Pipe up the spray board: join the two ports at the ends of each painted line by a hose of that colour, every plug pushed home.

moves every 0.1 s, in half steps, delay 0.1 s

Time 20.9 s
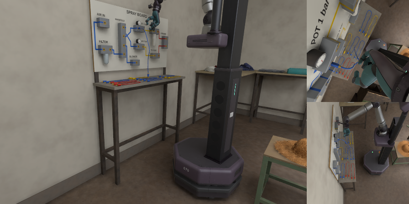C515 R490447646437563455549577541012t517527607i517566608m506543574r490540566l479539559e587362621

R563528432516458473500
R559536431518460473500e504490473
R552544431518460473500
R548550431518458473500
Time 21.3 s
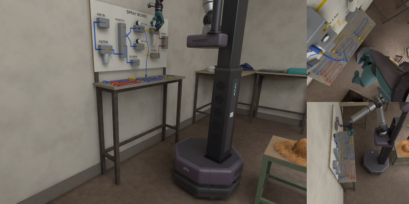C515 R502451634461577449547564561012t517527607i517566608m506543574r490540566l479539559e588359615

R542556433518458473500
R537562435519458475500
R530570439519458475500
R523574443519460475500
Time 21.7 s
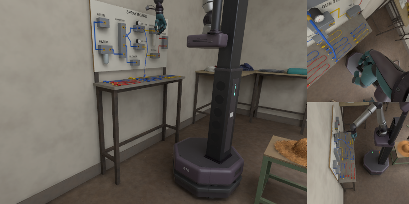C515 R509460623484586451540551576012t517527607i517566608m506543574r490540566l479539559e586359614

R514580449518460473500
R507582453518460473500
R500586458518458473500e402546527
R493588462517458475500e396556523
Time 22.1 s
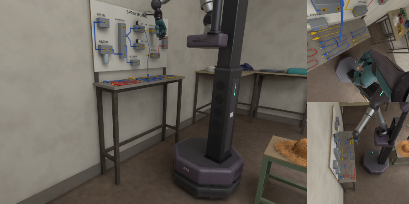C515 R512473615507591459528537588012t517527607i517566608m506543574r490540566l479539559e575363617

R487590468517458475500e389564517
R483592474519460475500e386570505
R476592481519460475500e382576496
R474592486519460475500e386582488
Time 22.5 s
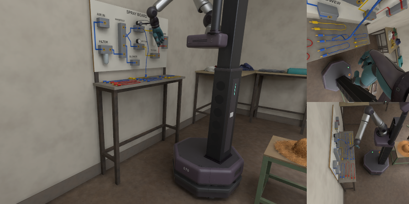C515 R511487611528592472512526596012t517527607i517566608m506543574r490540566l479539559e558372620

R468590494519458475500
R464590500519458475500
R461588503519458475500
R458586508519460475500
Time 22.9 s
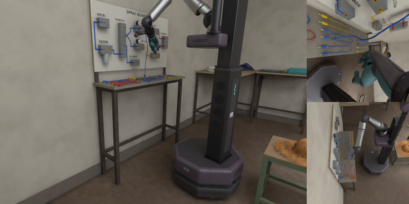C515 R507501610546588489493516599012t517527607i517566608m506543574r490540566l479539559e541385617

R454584514519458475500
R453582518519458475500e428600463
R451578523519458475500e437602465
R450576528519460475500
